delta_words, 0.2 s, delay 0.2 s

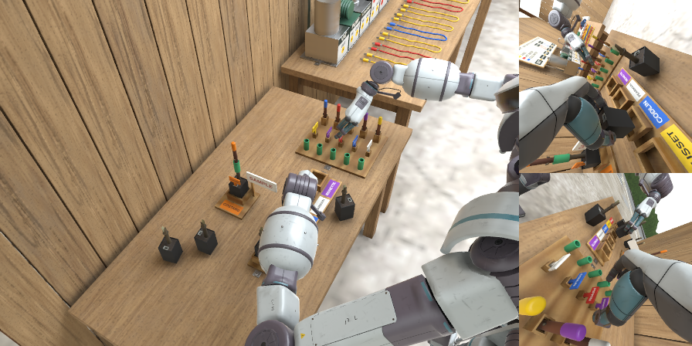R 246 1145 1252, -39 89 24, -52 0 -85, 50, tips 22 10 153, 22 106 155, 8 54 92. L 33 1118 899, -40 88 25, -52 0 -85, 44, tips 21 -23 153, 30 -87 155, 6 -87 155. Base. Camera 1242, -5 74 67, 100 7 0

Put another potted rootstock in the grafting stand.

R right 0t500500500i500500500m500500500 L right 3 down 27 away 4 tipaway 0 close 15t501476495i499515497m500509497 B500500500
